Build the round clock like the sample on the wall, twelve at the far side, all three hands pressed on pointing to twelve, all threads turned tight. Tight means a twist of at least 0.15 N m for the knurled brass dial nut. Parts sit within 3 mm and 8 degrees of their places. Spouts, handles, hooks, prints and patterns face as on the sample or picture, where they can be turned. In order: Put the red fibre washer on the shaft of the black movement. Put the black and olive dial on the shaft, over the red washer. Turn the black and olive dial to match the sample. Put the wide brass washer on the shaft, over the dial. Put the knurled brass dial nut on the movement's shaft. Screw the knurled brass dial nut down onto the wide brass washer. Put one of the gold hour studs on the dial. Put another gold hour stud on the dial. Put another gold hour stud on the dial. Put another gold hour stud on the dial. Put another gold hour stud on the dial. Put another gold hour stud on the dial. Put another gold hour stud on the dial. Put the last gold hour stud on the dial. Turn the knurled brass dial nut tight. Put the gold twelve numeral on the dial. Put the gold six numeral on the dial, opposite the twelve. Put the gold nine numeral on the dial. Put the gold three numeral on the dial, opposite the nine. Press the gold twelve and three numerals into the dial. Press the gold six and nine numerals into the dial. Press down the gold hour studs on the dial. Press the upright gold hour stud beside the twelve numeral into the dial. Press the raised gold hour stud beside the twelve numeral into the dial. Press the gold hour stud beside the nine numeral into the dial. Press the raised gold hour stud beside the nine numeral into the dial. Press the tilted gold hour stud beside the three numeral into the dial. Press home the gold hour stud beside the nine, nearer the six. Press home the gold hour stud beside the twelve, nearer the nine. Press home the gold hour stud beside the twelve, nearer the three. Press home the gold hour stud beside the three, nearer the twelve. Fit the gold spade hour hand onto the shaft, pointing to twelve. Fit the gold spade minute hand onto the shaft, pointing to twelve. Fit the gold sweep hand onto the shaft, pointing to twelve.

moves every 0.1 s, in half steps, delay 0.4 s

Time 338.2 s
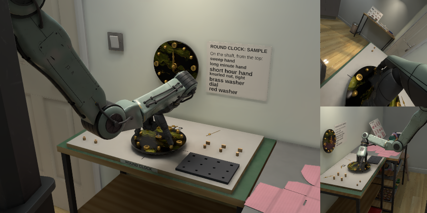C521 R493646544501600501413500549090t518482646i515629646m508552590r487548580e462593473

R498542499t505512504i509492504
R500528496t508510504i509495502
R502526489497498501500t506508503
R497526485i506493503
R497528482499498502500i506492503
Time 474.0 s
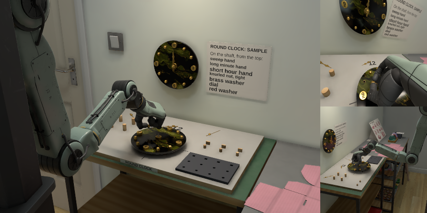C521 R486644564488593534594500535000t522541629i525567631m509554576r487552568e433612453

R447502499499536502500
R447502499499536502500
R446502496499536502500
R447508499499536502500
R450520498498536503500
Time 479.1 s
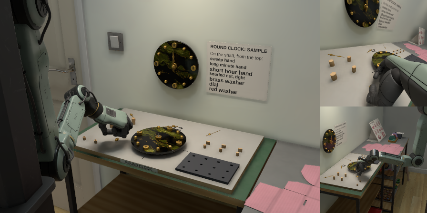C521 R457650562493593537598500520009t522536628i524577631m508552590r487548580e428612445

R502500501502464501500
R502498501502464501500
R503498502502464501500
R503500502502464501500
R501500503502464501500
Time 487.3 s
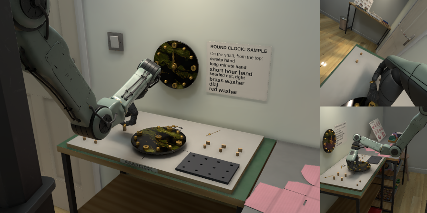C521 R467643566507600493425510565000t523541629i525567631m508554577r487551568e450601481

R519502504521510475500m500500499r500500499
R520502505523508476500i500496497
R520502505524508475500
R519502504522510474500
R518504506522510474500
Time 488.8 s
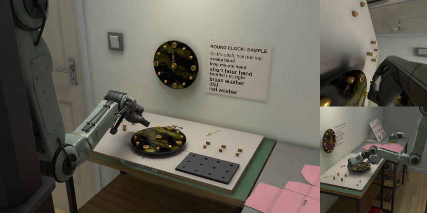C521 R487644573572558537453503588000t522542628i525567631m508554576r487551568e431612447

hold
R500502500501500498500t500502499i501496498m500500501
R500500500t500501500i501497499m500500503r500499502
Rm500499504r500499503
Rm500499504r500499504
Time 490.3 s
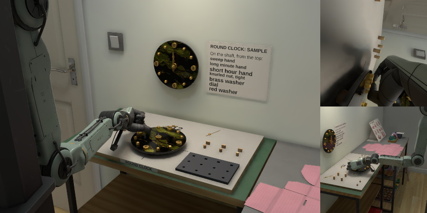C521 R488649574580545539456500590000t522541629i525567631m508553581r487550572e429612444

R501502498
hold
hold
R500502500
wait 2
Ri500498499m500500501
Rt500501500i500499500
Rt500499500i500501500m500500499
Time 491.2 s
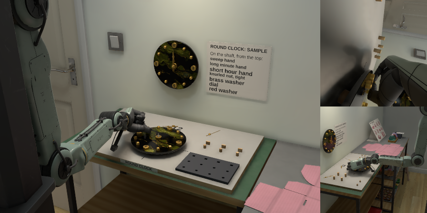C521 R488649574580545539456500590000t522541629i525567631m508553581r487550572e429612444

Rm500500499
Rt500498500i500501500
Ri500502500
Rt500497500i500504500
Rt500496500i499509500m500500503r500499502
Rt500498500i498509500m500500506r500499505
Rm500500507r500499506
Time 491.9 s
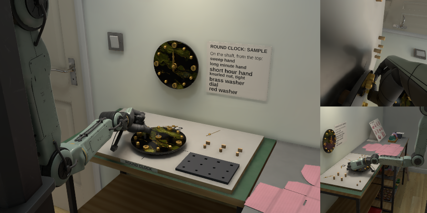C521 R488649574580545539456500590002t522539629i525568631m508553581r487550572e429612444

R500498500499500502500t500501500i499501500m500500505
R501498498496500507500i500498500m500500503r500499503
R503498499494500515500
R502496501489498523500m500500501r500500501
R501494503486498529500
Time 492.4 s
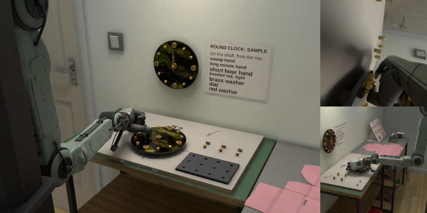C521 R488649574579547539456500590009t522537629i523577631m508552588r487549578e429612444

R502494504485498530500
R503498502484496532500
R503496502483496534500
R503496502483498534500
R503496502484498532500
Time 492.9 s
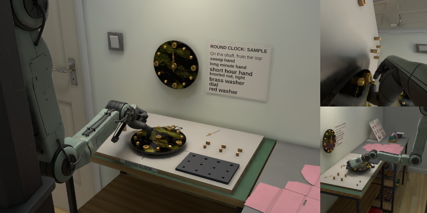C521 R488650574567566534455500589008t522537629i523576631m508552589r487549580e432612450

R506498501484498532500
R506498501481498533500
R505498503481498533500
R503498502482498531500
R503500502484498532500
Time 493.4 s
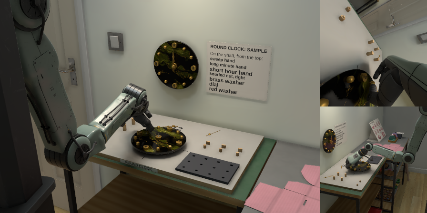C521 R488650574543587524452499588007t522537629i523576631m508552589r487549580e440609461

R505500503484496532500
R505500503482496531500
R503500502484498523500
R502500501490500517500
R500500500494500510500
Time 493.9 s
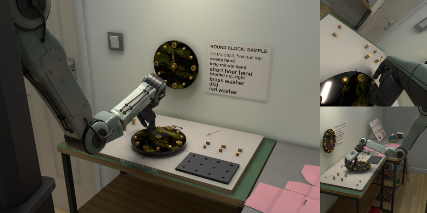C521 R488650574511599507449499586007t522537629i523576631m508552589r487549580e452603474

hold
hold
R500500500
Ri500498500
Rt500504500i501495500
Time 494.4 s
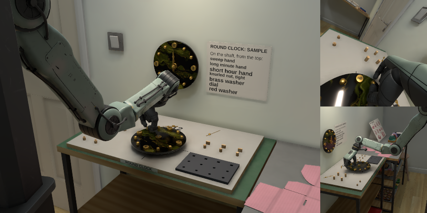C521 R488650573500600500449500586007t522537629i523576631m508552589r487549580e458598481

Ri501495500
Ri501494500
Rt500503500i500495500
Rt500498500i500495500
Ri500494500
Rt500501498i500498498
Rt501504498i501497497m500500498r500500497
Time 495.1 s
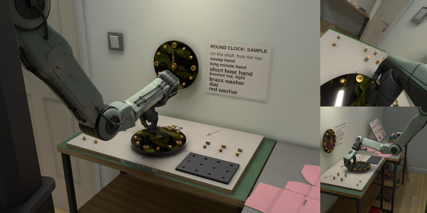C521 R488650573500600500449500586000t522541629i525569631m508552589r487549580e458598480

Rm500500496r500500496
Rt501505499i501496498
R501502498i501495498m500500496r500500497
Rt501505498i501494497m500500496r500500497
R500506500t501506498i501493497m500500496r500500497
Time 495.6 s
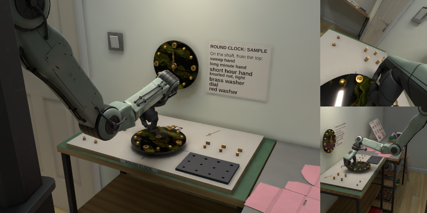C521 R488650574500600500449500586000t522541628i525567630m508552587r487549577e458598481

R500508500m500500496r500500497
R499508497500492500500t500507497i501492496m500500497r500501497
R498510499500484500500t501508497m500500497r500501497
R498512499500476500500
R499512497500470500500m500501498r500501498
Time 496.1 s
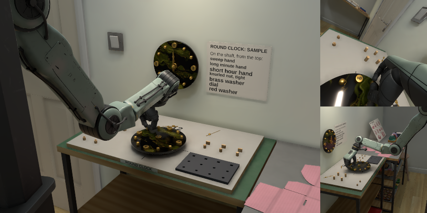C521 R488650574500600500449500586000t522541628i525567631m508552581r487549573e458598481

R499514497500468500500
R498514499499468502500
R497514498497466501500m500501498r500501499
R497514498498466499500
R498514499500468500500
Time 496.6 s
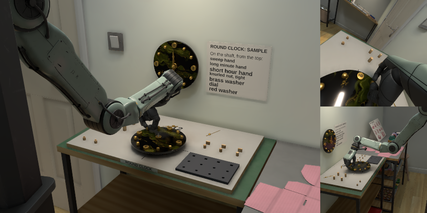C521 R488650574500600501431499572000t523541628i525567630m508553577r487550569e462594485

R499514497499468502500
R498514496497472501500
R499514497498480499500
R499514497500488500500
hold
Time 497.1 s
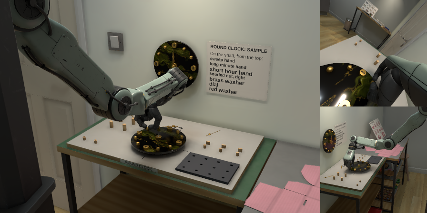C521 R487651573500600501411499546000t523541628i525567630m508554575r487551568e467587494

hold
R499512497497508501500
R499512497497516501500
R499512497500524500500
R499514497500530500500
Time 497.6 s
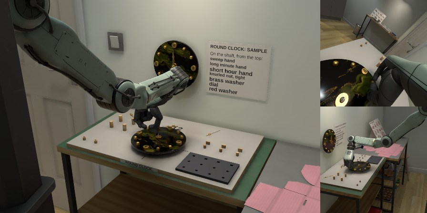C521 R487651573500600501408499540000t523541628i525567630m508554575r487551568e468584496

R501514498500534500500
R501514498500536500500
R500514500500536500500
R501512498500536500500
R501512498500536500500
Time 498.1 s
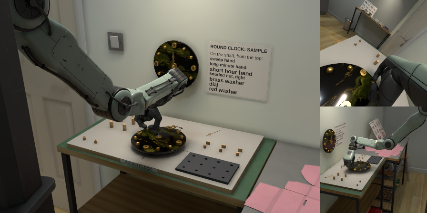C521 R487651573500600500420500560000t521541628i525567630m508554575r487551568e465590490

R501514498500536500500
R501512498500536500500
R499512497500534500500
R498512499500534500500
R500512500498536499500
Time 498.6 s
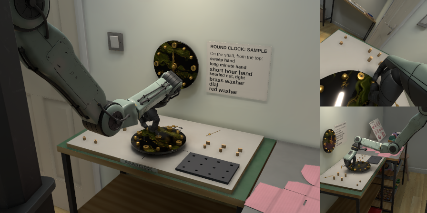C521 R488651573500600501444499583000t521541628i525567630m508554575r487551568e459598481

R501512498498536499500
R499512497500536500500
R498512499500536500500
R498510499500536500500
R498510499500534500500
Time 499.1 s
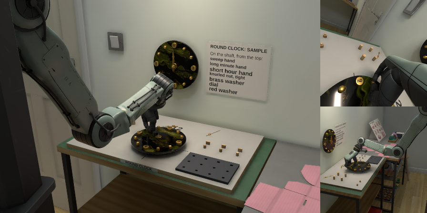C521 R488651573500600500474500597000t521541628i525567630m508554575r487551568e452603475

R497510498500534500500
R497510498500528500500i501493498
R498510499500520500500
hold
R498510499497504501500
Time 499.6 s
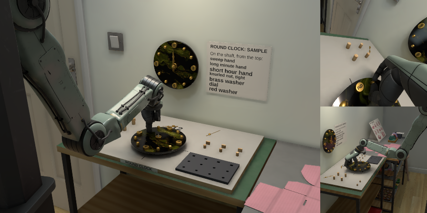C521 R488651573500600501507499600000t520541628i525567630m508554575r487551568e446606470

hold
hold
R497504501t503506498i501495498
R497500501t501502499i500498499
R499496502t500499500i500501500
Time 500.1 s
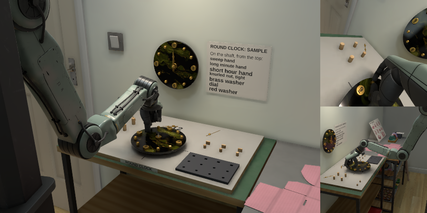C521 R488651573500600501516499599000t520541628i525566631m508554575r487551568e445606469

R499492502
R499488502t500499500
R500482500t500498500i500502500
R500478500t501497500i499506500m500499504r500499503
R500476500t502495500i499508500m500498508r500499506
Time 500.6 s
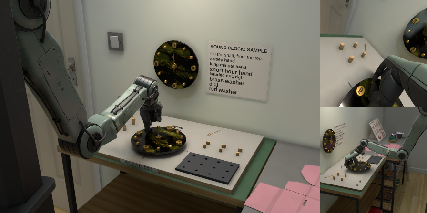C521 R488651573500600500516500599001t520540628i525567631m508554575r487551568e445606469

R500482500t502497500m500499510r500499506
Rt501499501m500499508r500499507
Rm500500506r500499506
Rt500501500r500499504
R501500498r500499502
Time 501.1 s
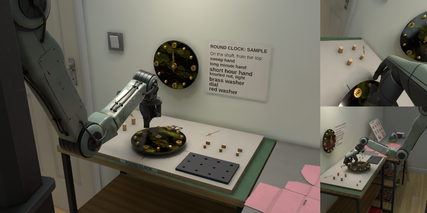C521 R488645573500600500516500599008t521536628i524575631m508552583r487550573e446606470

R508492486m500500501
R518486469500498500500
R530490446500496500500
R541496427500496500500
R547500416500494500500
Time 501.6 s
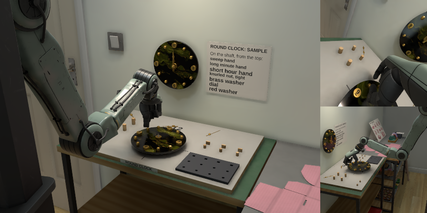C521 R489645572500600500516500599008t522537629i524576631m508552589r487548579e446606469

R548500414500494500500
R548502414497494501500
R547502416497494501500
R543504426
R535506440500496500500
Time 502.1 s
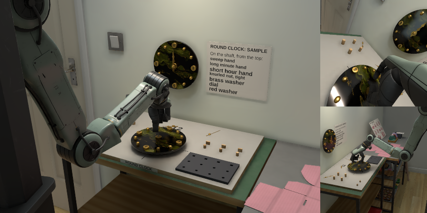C521 R500643552500600501512499599008t522537629i524576631m508552589r487548579e446609459

R520512463
R508518482
R503520495
R502520501498500499500
R499518502
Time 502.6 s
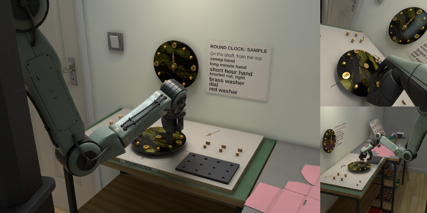C521 R510645534500600501507499600008t522537629i524576631m508552589r487548579e446610453

R500514500
R500510500
R500506500
hold
R500502500
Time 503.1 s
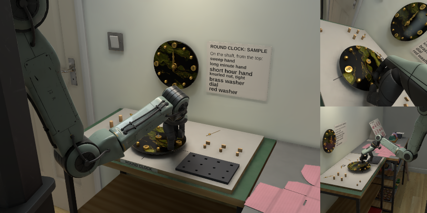C521 R510650534500600500507500600008t522537629i524576631m508552589r487548579e446610452

hold
hold
Rt500501500i500498500
Rt501504500i501495500
Ri501495500
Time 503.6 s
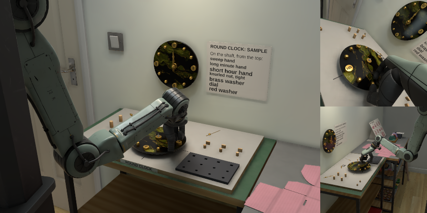C521 R510651534500600500507500600008t522537629i524576631m508552589r487548579e446610452

Ri500494500
Rt500498500i500495500
Ri500495500
Ri501494500
Rt500502499i500498499
Rt501506498i501497497m500500498r500500499
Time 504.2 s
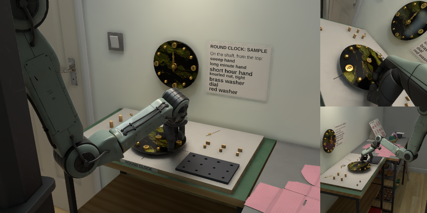C521 R510651534500600500507500600002t522539629i524569631m508552589r487548579e446610452

Rt501509497i501494496m500500496r500500496
Rt501510496i502492496
Rm500500496r500500496
Rt501511496m500500496r500500497
Rm500500496r500500497
R497504501500502500500m500500496r500501497
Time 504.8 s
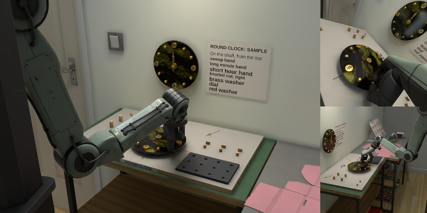C521 R510651534500600500507500600000t522539629i525565630m508552586r487548577e446610452

R499506502500508500500i501491495m500500496r500501497
R499508502500516500500
R499510502500524500500m500501497r500501497
R500510500500530500500
R500510500500532500500
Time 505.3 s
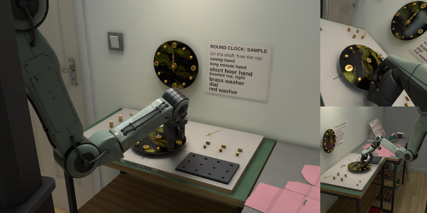C521 R510650534500600501509499600000t522540629i526565631m508552580r487549572e445610452

R500510500500534500500i500492496m500501499r499502499
R500510500498534499500
R500510500498536499500
R500510500500536500500
R499510497500534500500
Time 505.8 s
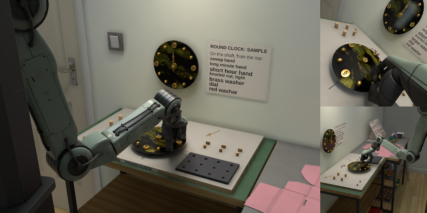C521 R510651534500600501536499593000t521540629i526565630m508553577r487551568e440611449

R499510497500534500500t504511495
R498510499500534500500
R498510499500530500500
R498510499498522499500
R500510500497512501500
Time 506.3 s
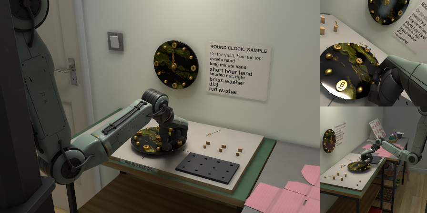C521 R511651534500600501561499579001t521540629i525565630m508554576r486552568e436612447

hold
hold
R500510500499476502500
R499510502499450502500
R499512502499440502500
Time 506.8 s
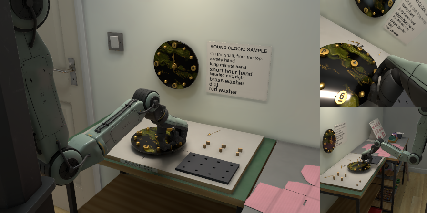C521 R511651534501600501576499565001t521540629i525565631m508554576r486552568e435612447

R499512502497438501500
R499512502498436499500
R497510501500434500500
R497510501499432502500
R497510501499430502500
